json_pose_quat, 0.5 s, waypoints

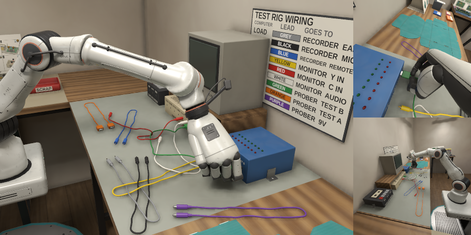R 660 -504 28, 32 15 -94, -8 -98 -19, 0, tips 24 55 154, 27 76 157, 9 64 89, -14 61 79, -31 59 72. Base. Camera 224 -1093 519, 39 83 -40, 90 -43 0
{"arm": {"position": [0.660, -0.504, 0.028], "rotation": [0.087, -0.982, 0.056, -0.158], "gripper": 0.000, "thumb": [0.024, 0.055, 0.154], "index": [0.027, 0.076, 0.157], "middle": [0.009, 0.064, 0.089], "ring": [-0.014, 0.061, 0.079], "little": [-0.031, 0.059, 0.072]}, "base": [0.000, 0.000, 0.000]}

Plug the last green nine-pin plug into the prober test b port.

{"arm": {"position": [0.670, -0.502, 0.032], "rotation": [0.066, -0.980, 0.054, -0.177], "thumb": [0.027, 0.075, 0.143], "index": [0.031, 0.057, 0.145], "middle": [0.009, 0.063, 0.090], "ring": [-0.014, 0.061, 0.080], "little": [-0.031, 0.059, 0.073]}}
